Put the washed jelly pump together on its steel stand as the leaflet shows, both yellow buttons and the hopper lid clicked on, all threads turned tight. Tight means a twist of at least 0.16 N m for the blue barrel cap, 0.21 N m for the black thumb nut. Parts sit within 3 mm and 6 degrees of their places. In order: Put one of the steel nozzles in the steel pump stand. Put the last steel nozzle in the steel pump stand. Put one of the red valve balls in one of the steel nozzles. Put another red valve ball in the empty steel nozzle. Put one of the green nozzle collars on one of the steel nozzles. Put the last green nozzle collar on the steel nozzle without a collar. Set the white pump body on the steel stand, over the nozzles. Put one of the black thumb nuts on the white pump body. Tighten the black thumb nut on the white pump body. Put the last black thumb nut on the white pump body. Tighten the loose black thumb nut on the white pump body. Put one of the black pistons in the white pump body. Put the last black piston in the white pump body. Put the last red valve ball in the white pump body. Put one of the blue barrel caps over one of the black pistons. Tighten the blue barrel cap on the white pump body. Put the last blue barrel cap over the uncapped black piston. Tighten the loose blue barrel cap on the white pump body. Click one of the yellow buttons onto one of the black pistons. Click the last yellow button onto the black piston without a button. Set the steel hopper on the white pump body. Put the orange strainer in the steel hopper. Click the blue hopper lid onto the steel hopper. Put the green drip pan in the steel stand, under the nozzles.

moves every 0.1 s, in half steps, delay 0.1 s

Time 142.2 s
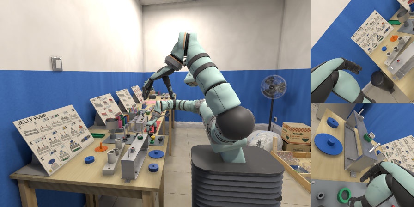C511 R495605508500600500425500434027t513512604i513566606m505537562e543569591 L505522394500600500599500484081t513510603i518411604m503410605e554533348

R503528501
hold
hold
hold
R503508501
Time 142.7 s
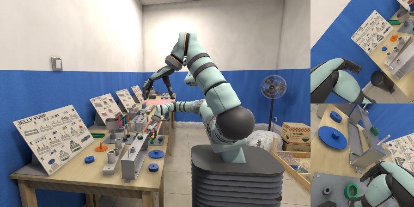C511 R495609509500600500425500434027t513512604i513566606m505537562e544572591 L505522394500600500599500484081t513510603i518411604m503410605e554533348

R502518499t500503500i500497500
R500520500t500504500i500496500
R501518502t500502500i500498500
R503510501t500503500i500496500
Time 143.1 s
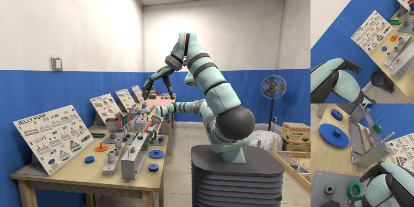C511 R495613508500600500425500434023t513515604i513563606m505537562e544575591 L505522394500600500599500484081t513510603i518411604m503410605e554533348

Rt500501500i500500499
hold
Rt500502500i500497500
Rt500504500
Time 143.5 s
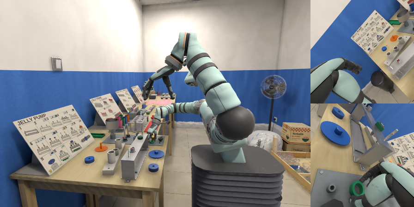C511 R495614508500600500425500434021t513516604i513562605m505537562e544575591 L505522394500600500599500484081t513510603i518411604m503410605e554533348

Rt500504500
Rt500504500i500495500
Ri500496499
Rt500506498i501492498m500500498
Rt500508498i501492498m500500497
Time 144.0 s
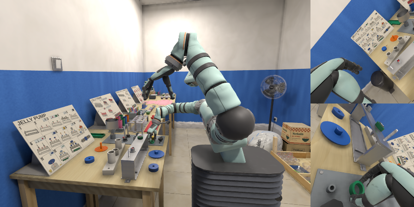C511 R495614508500600500425500434017t513518605i513559605m505537561e544575591 L505522394500600500599500484081t513510603i518411604m503410605e554533348

Rt501509498i501492498
Rm500500497
hold
Rm500500497
R501494502
